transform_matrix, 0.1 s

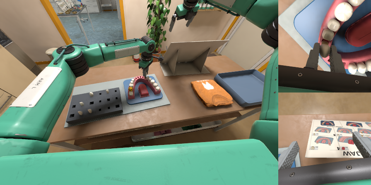R 821 -308 341, 42 -4 -91, 23 -96 15, 110. L 657 -85 101, 1 -1 -100, -81 58 -1, 21. Base. Camera 132 -6 546, 62 -4 -78, -6 -100 0
right matrix: 0.878 0.226 0.422 0.821 0.268 -0.963 -0.041 -0.308 0.397 0.149 -0.906 0.341; gripper: 0.110
left matrix: -0.583 -0.813 0.009 0.657 -0.813 0.583 -0.007 -0.085 0.001 -0.011 -1.000 0.101; gripper: 0.021
base: 0.000 0.000 0.000

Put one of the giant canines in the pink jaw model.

right matrix: 0.878 0.226 0.423 0.821 0.268 -0.962 -0.043 -0.308 0.397 0.151 -0.905 0.341
left matrix: -0.583 -0.813 0.009 0.657 -0.813 0.583 -0.007 -0.085 0.000 -0.012 -1.000 0.081; gripper: 0.000
